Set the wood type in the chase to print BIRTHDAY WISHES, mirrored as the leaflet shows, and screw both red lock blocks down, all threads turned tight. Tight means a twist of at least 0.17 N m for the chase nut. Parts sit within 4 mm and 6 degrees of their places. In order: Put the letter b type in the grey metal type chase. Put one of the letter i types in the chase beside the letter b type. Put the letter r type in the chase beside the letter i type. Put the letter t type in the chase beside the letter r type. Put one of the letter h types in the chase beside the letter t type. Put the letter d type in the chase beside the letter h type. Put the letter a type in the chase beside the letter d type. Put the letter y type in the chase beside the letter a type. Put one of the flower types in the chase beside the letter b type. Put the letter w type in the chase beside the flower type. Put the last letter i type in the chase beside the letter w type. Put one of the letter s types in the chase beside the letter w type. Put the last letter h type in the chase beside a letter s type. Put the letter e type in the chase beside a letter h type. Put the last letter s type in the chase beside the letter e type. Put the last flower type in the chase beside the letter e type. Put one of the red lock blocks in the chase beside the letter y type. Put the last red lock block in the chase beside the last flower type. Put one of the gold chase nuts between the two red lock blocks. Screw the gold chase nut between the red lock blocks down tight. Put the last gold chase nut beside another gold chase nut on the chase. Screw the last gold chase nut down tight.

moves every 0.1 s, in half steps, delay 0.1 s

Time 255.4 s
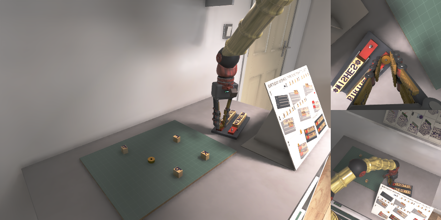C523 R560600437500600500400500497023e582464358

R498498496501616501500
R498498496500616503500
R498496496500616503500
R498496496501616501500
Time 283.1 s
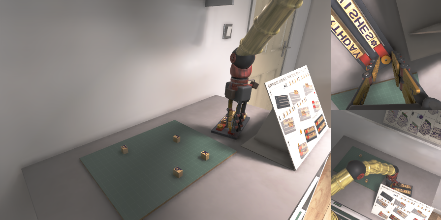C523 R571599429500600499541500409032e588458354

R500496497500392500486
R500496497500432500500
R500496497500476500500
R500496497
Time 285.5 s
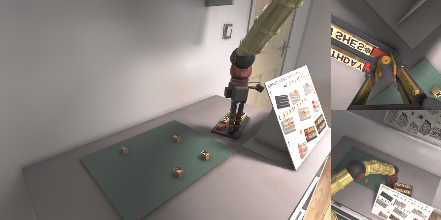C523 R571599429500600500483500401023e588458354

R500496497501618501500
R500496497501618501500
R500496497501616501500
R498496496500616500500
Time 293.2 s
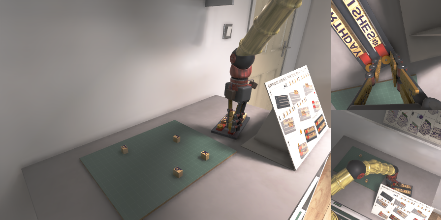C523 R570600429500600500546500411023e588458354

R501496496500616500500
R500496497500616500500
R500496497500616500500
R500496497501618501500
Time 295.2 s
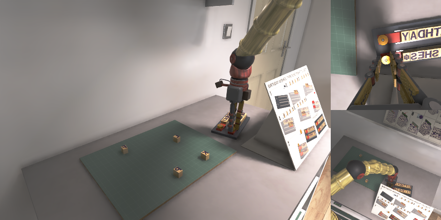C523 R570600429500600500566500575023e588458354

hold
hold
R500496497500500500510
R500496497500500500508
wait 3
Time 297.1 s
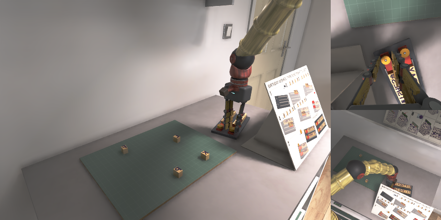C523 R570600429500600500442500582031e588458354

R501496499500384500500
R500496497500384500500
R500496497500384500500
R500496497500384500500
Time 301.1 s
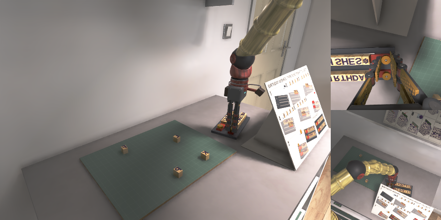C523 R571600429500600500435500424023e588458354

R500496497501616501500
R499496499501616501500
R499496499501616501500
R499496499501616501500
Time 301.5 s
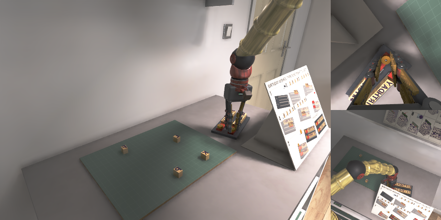C523 R571600429500600500400500502023e588458354

R499496499501616501500
R499496499501616501500
R500496497501616501500
R500496497501616501500
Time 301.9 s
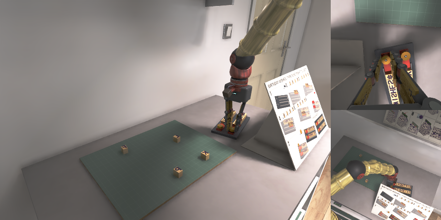C523 R571600429500600500429500570023e588458354

R500496497501618501500
R500496497501618501500
R500496497500616500500
R500496497500616500500
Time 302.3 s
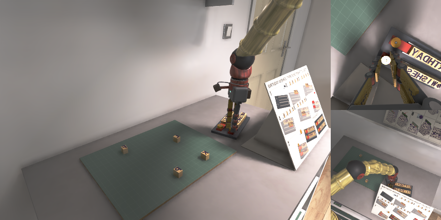C523 R570600429500600500519500598023e588458354

R500496497500608500500
R500496497501568499500
R500496497501524499500
hold
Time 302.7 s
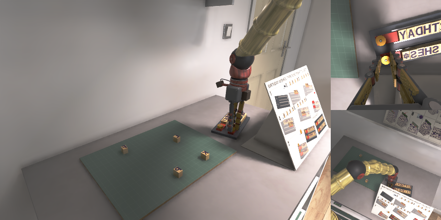C523 R570600429500600500573500568023e588459354

hold
R500496497500500500510
R500496497500500500508e498498511
Re499498513
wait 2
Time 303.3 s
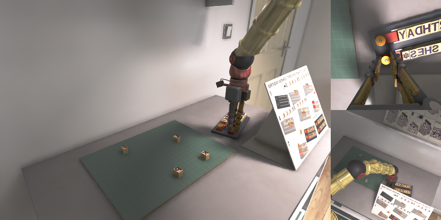C523 R570600429500600500573500568027e588458355

hold
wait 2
R500496497500452500500
R500496497500404500500
R500496497500384500500
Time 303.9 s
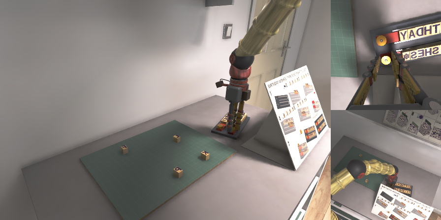C523 R570600429500600500563500577031e588458355

R501496496500384500500
R501496496500384500500
R501496499500384500500
R501496499500384500500
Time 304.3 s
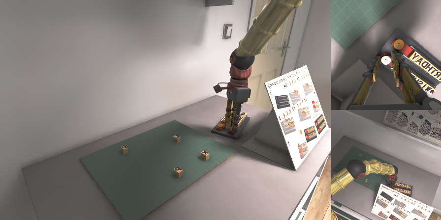C523 R570600429500600500482500598031e588457355

R500498497499384499500
R501496496499384499500
R500496497500384500500
R501496499500384500500
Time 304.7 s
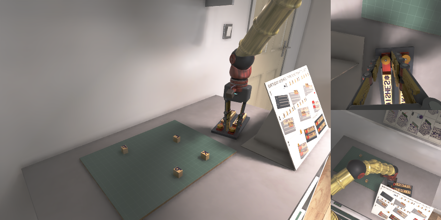C523 R570600429500600500419500559031e588458355

R501496499500384500500
R500496497500384500500
R500496497500384500500
R500496497500382500500
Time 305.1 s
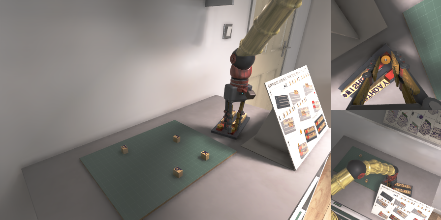C523 R571600429500600500403500476031e588458355

R501496499500384500500
R501496499501384499500
R500496497501384499500
R498496496500384500500
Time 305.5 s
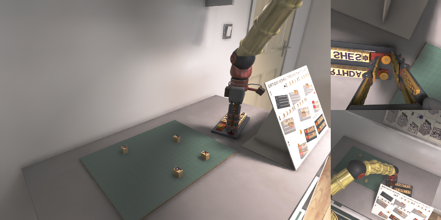C523 R571600429500600500466500406031e588458355

R500496497500384500500
R501496499500384500500
R500496497500384500500
R500496497501384499500
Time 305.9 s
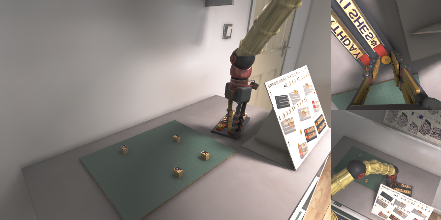C523 R571600429500600500551500414031e588458355

R500496497501392499485
R500496497500432500500
R500498497500476500500
R500496497500496500500
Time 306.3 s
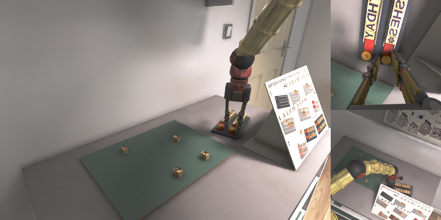C523 R570600429500600500595500469031e588458355

hold
hold
R500496497
hold
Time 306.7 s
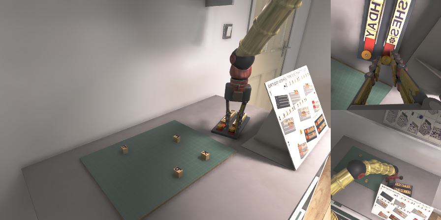C523 R570600429500600500596500471023e588458355

hold
R500496497500500500490
hold
hold
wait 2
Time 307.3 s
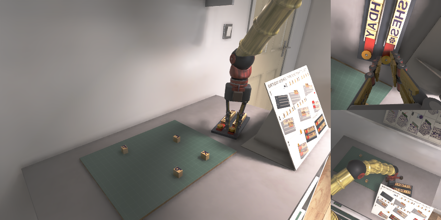C523 R570600429500600500596500471022e588458355

hold
R500496497500546500500
R501496499500594500500
R500496497500610500500
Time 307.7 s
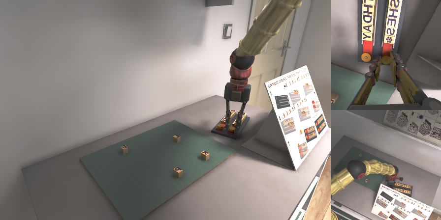C523 R570600429500600500586500449022e588458355

R500496497501610501500
R500496497501612501500
R500496497500612500500
R500496497500612500500
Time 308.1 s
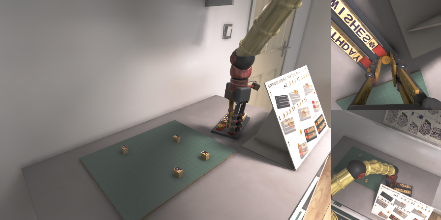C523 R571600429500600500520500402022e588458355

R501496496501612501500
R501496496501612501500
R500496497500612500500
R500496497500612500500
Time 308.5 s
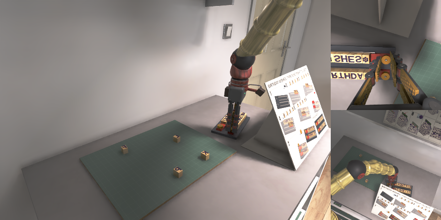C523 R571600429500600500449500414022e588458355

R500496497501612501500
R498496496501612501500
R498496496500612500500
R498496496500610500500
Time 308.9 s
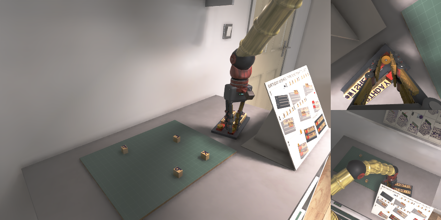C523 R571600429500600500400500491022e588458355

R498496496501610501500
R500496497501612501500
R499496499501612501500
R499496499501612501500
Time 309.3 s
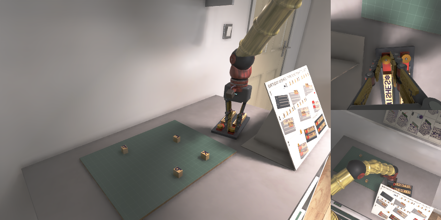C523 R571600429501600500426501568022e588458355

R499496499501610501500
R499496499501604501500
R499496499501596501500
R499496499503590500500
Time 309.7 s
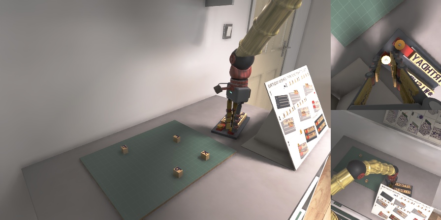C523 R571600429500600499497501600022e588458355

R499496499503586500500
R499496499501576501500
R501496499501564501500
R503496497500554500500
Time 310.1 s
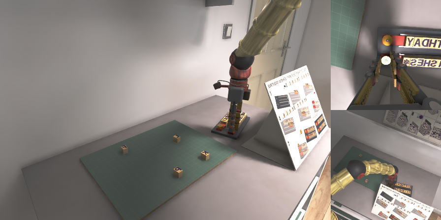C523 R570600429500600500548500588023e588458355

R501496496500544500500
R501496496500526500500
hold
hold
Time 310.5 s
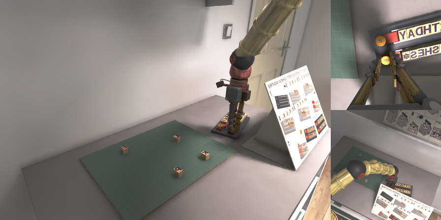C523 R570600429500600500573500569022e588458355

R501496496500518500500
R501496496500532500500
R501496496500536500500
R501496496500534500500
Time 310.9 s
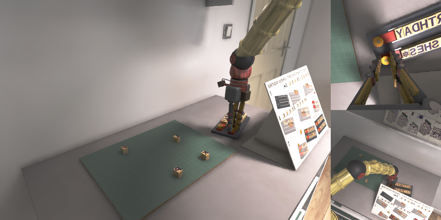C523 R570600429500600500582500558023e588458355

R500496497500522500500
hold
hold
R500496500501502499510
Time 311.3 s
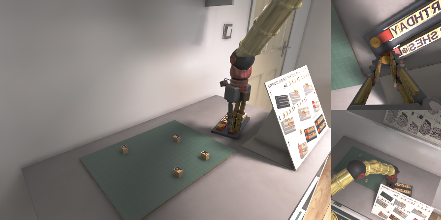C523 R571600429500600499588500547022e588458355

R500496500501502499509
hold
hold
hold
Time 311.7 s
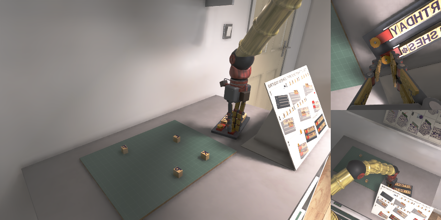C523 R570600429500600499589500546022e588458355

R500496497
hold
hold
hold
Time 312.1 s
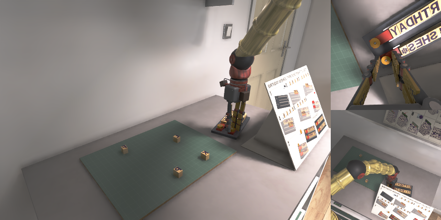C523 R570600429501600500589500546031e588458355

R500496497500450500500
R500496497500402500500
R500496497500386500500
R500496497500384500500
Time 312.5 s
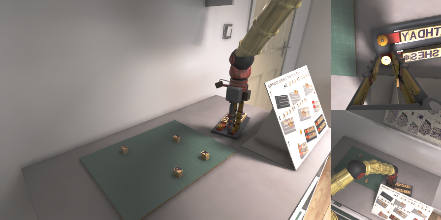C523 R570600429500600500559500581031e588458355

R500496497500384500500
R503496497500384500500
R503496497499384499500
R500496497499384499500
